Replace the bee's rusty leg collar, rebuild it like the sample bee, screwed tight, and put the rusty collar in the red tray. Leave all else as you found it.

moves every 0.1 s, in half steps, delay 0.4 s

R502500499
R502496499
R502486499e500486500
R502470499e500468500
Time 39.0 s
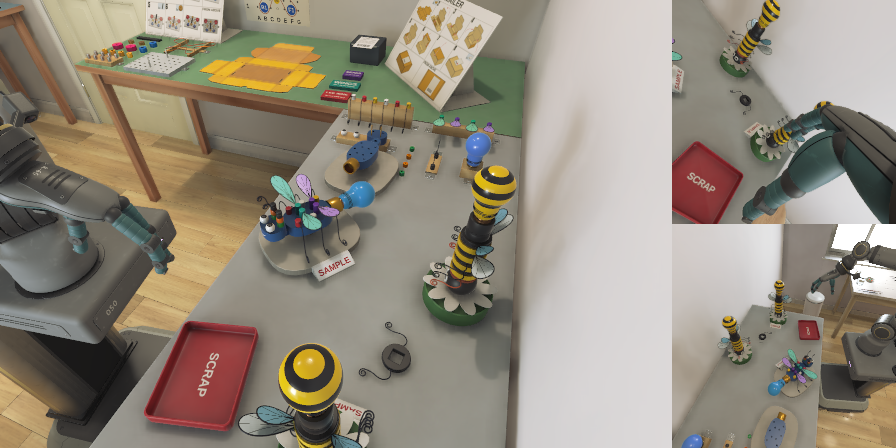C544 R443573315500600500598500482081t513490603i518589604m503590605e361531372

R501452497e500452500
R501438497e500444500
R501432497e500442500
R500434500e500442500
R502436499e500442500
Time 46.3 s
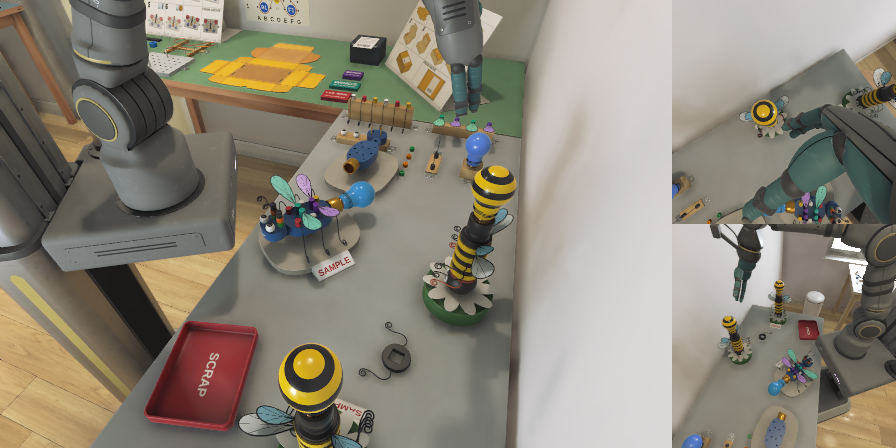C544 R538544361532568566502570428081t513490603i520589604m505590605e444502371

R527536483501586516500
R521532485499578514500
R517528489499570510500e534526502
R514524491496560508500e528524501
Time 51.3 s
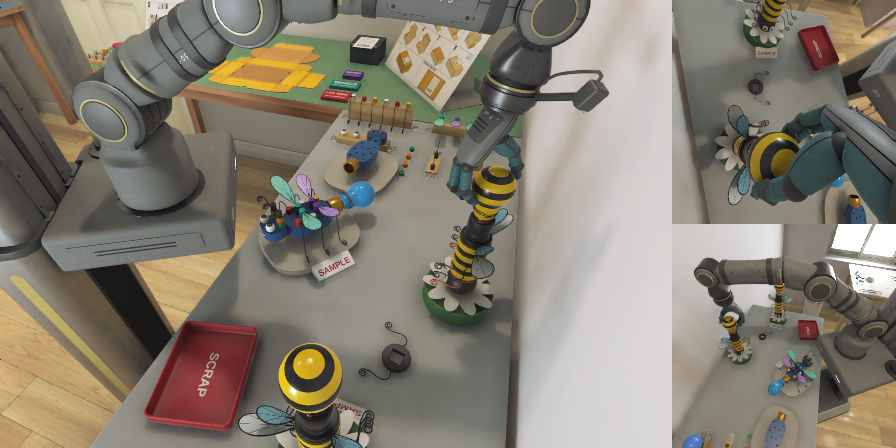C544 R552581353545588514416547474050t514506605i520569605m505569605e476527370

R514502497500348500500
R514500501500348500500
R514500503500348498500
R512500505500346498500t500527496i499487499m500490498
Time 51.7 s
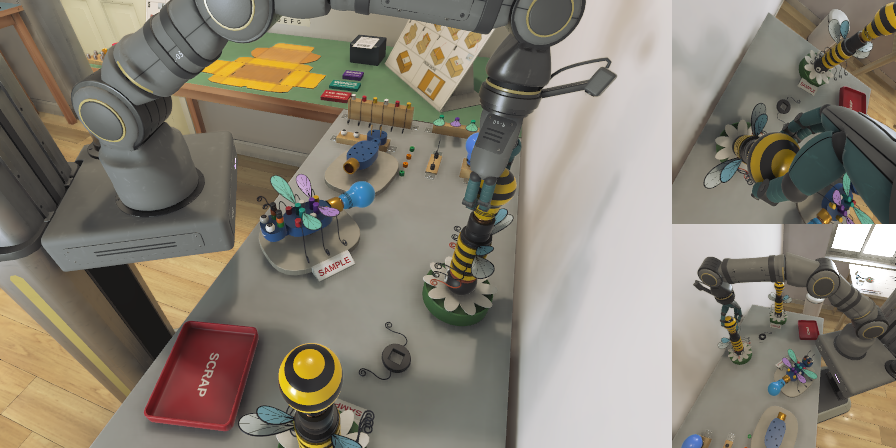C544 R552581352527588539450547427050t513506605i520569605m505569605e474525368

R512500507500346498500
R511500509500348498500
R507500512500348500500
R505500512500350500500
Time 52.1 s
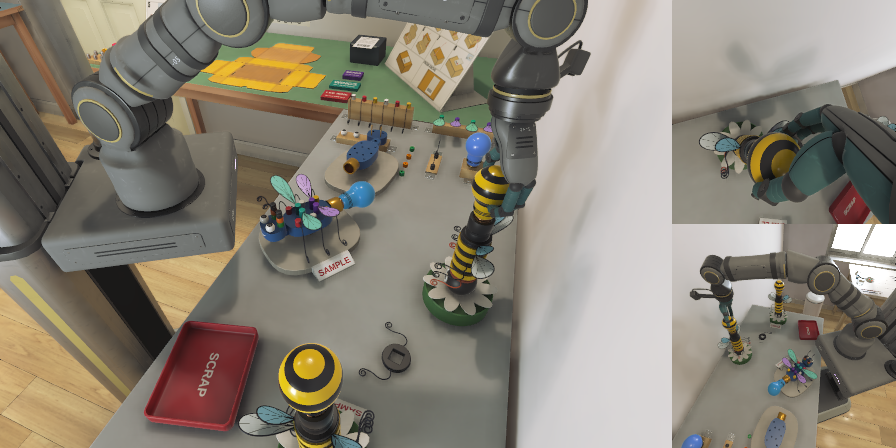C544 R553581352494588547510547413050t513506605i520569605m505569605e473525365

R503500512500348500500t503527495i499486498
R501500512500350498500
R497500512502348498500
R495500510502350500500
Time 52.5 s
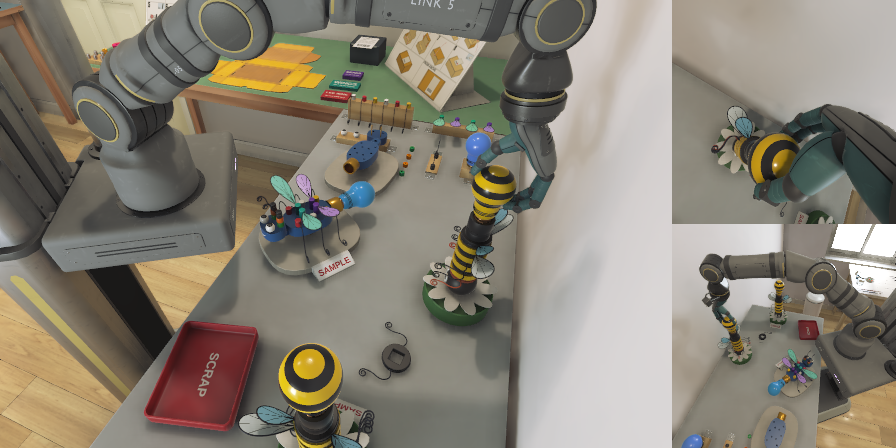C544 R554581352461588527572547449050t512507605i520570605m505570605e474527362

R493500510500348500500
R492500508500348500500t503524497i499487499
R490500507500348500500t503523497i499488499m501491498
R488500503500350500500t503521498i499489499
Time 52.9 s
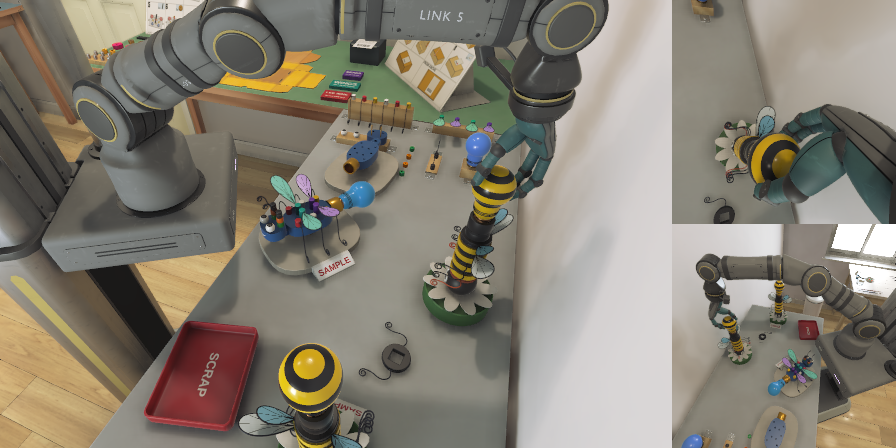C544 R554581353455588485584547528050t512507604i520570605m505570605e476532360

R488500501500350500500t502520498i499490499m500492498
R488500499500350500500
R488500497500348500500t502525497i499488499m500491498
R490500495500352500500t502527496i499487499m501490498e493490488
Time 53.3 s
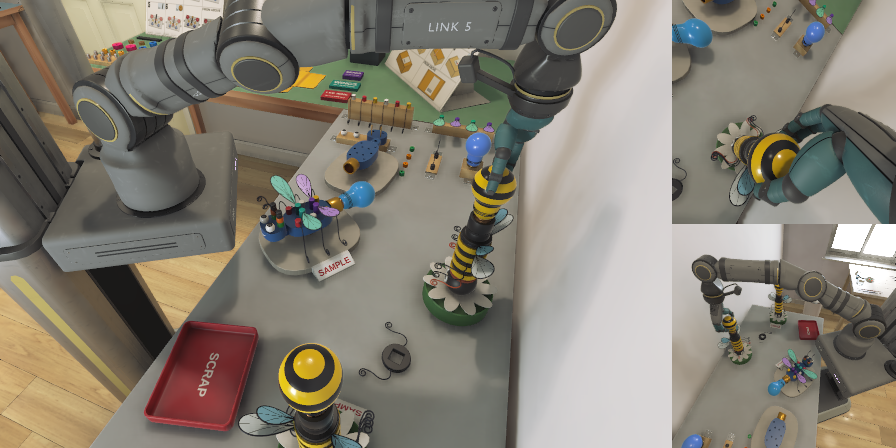C544 R553581353481588457536547581051t512506604i520570605m505570605e479537361

R492500492500368500500t502528496
R494500494500390500500m500489498
R498500494500428500500i499486498
hold
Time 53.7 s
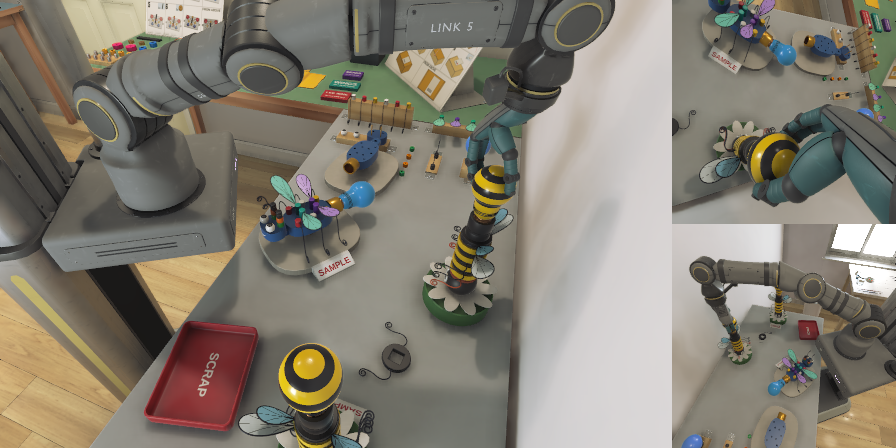C544 R553581354519588457465547581051t513506604i520570605m505569605e479537361

R500500498
hold
R500500500500498500500
hold
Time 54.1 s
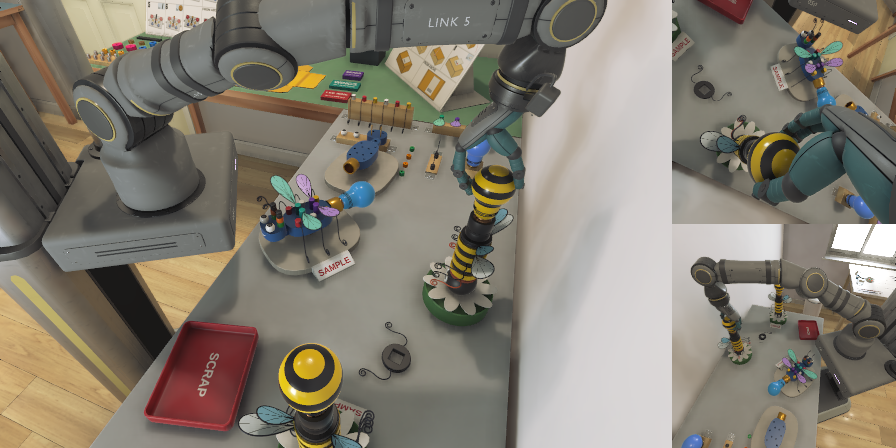C544 R553581353541588477423547544050t513507605i520570605m505569605e477535359

hold
hold
Rt501514499i499493499m500495499
Rt499500500i500499500m500499500
Rt500499500i500501500m500501500
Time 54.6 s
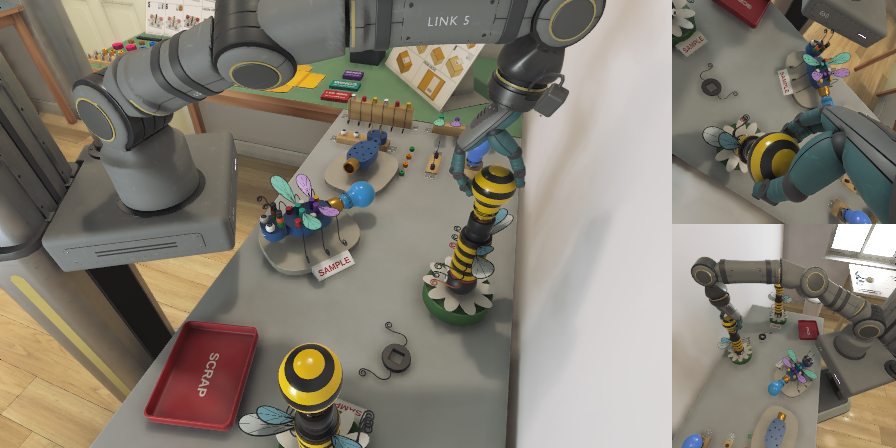C544 R553581353543588479421547539050t513507605i520570605m505569605e477535359

Rt500499500i500501500m500502500
Rt500499500i500502500m500502500
Rt500498500i500503500m500503500
Rt500494500i500507500m500507500
Rt500496500
Rt500498500
Ri500501500m501501500
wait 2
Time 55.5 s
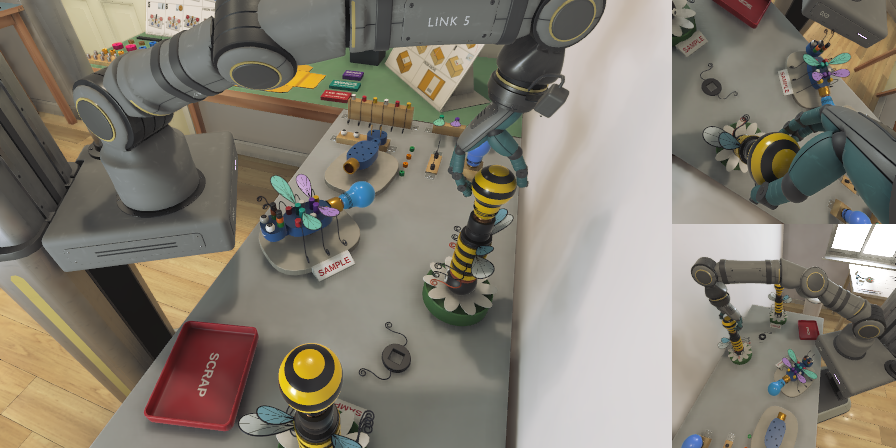C544 R553581353542588480421547539060t513502605i520575605m505574605e477535359

R500500500500520500500
R502498502500552500500
R504498504500590500500
R506498506500622500500
R508500508500642502500
R510500505502652500500
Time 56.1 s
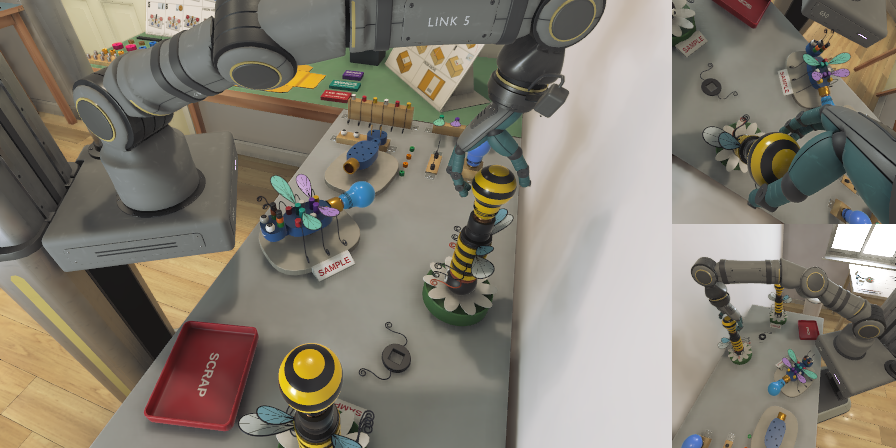C544 R553581353542588479421547540066t513500605i520579605m506578605e477535359

R512498503502654500500
R512498499500654500500
R512498497500656500500
R512500495500656500500
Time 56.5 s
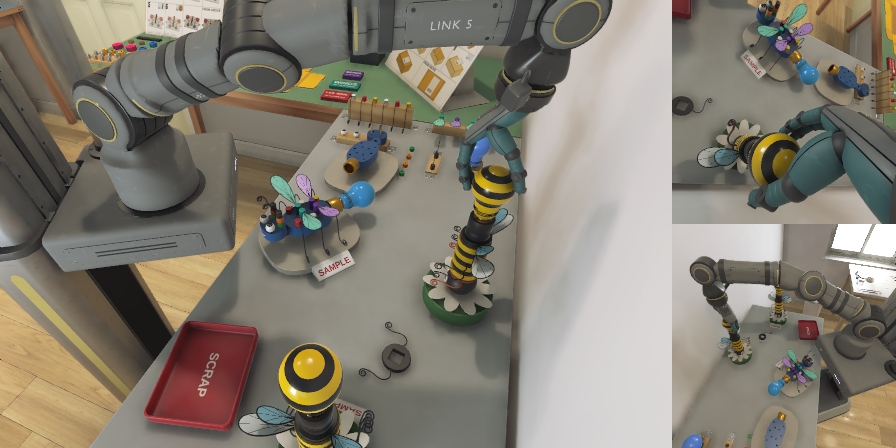C544 R553580353524588459456547576066t513500605i520579605m506578605e479537361

R510498493502656500500
R507500490502656500500e481470489
R505498490502656500500e480466491
R503500490500656500500e478464497
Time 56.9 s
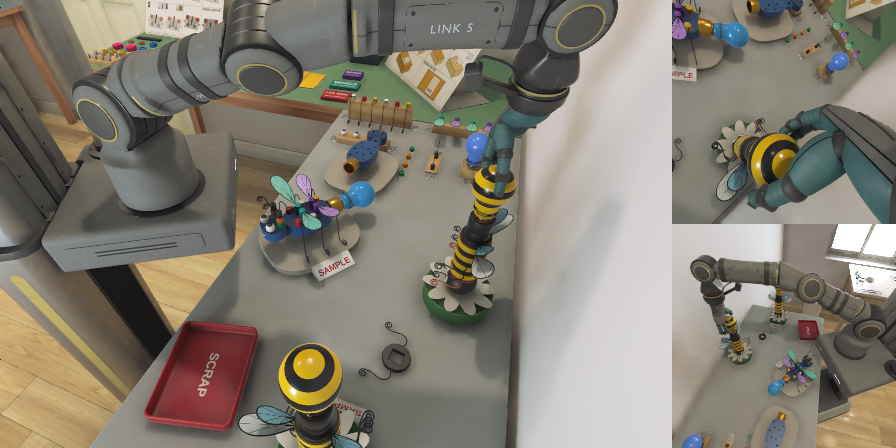C544 R553580353485588455528548584066t513500605i520579605m506578605e479537361

R501500490500656500500
R499500488500656500500
R497498488500656498500
R493498490500654498500
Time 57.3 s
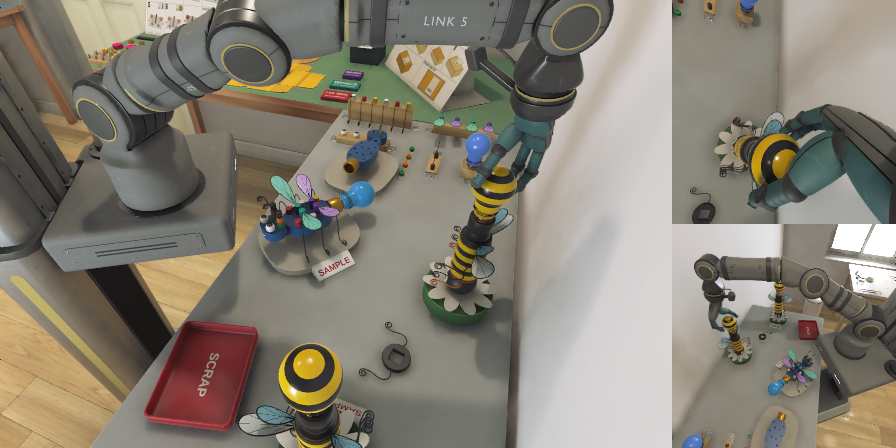C544 R554580353456588482581547534066t513500605i520579605m506578605e477533360

R492498492498656500500
R492498494500656500500
R490500495500656500500
R490500497500656500500
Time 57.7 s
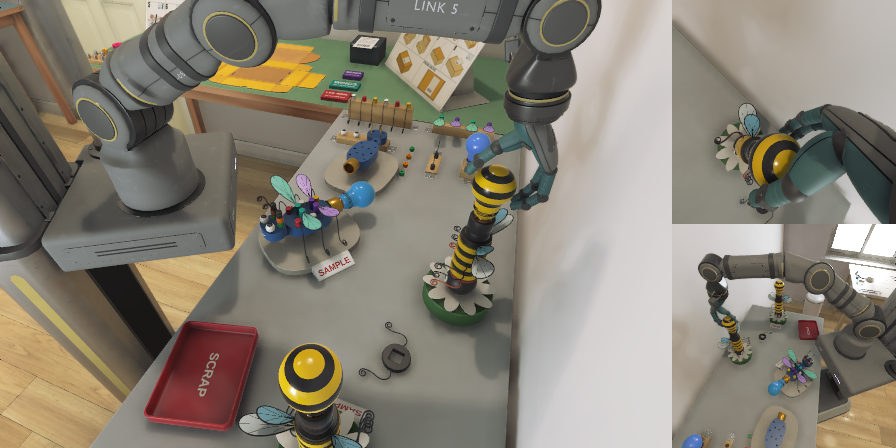C544 R554581353457588521579548461066t513500605i520579605m506578605e474528361

R488498499498656500500
R490500503498656502500
R490500507500656502500
R492500506500656500500e514518507
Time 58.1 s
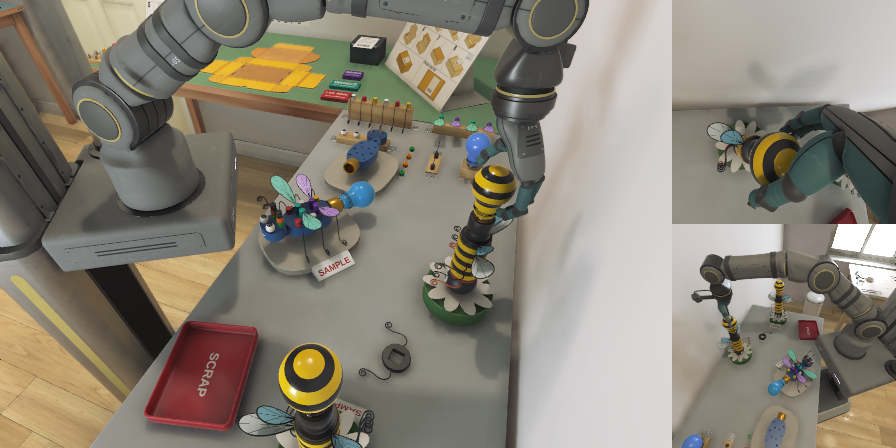C544 R553580353483588544531547418066t513500605i520579605m506578605e473524365

R492500508500648500500
R494500508500636502500
R496498506500606502500
R498500504500566502500
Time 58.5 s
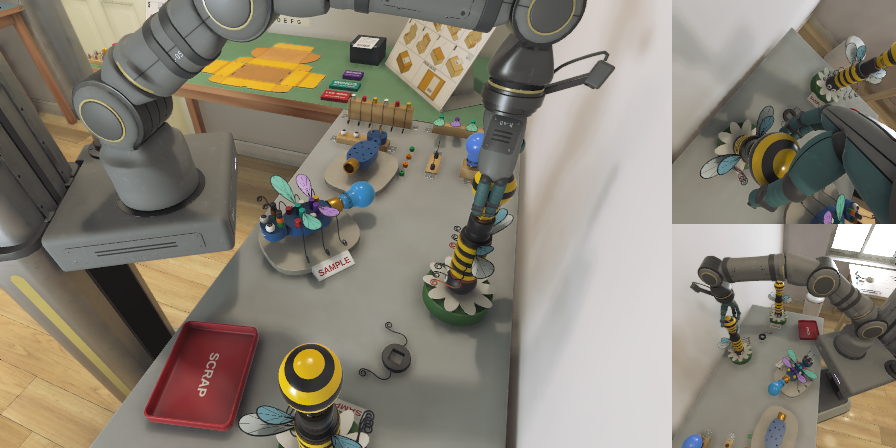C544 R553580353527588539450547427066t513500605i520579605m506578605e474525369

hold
hold
hold
hold
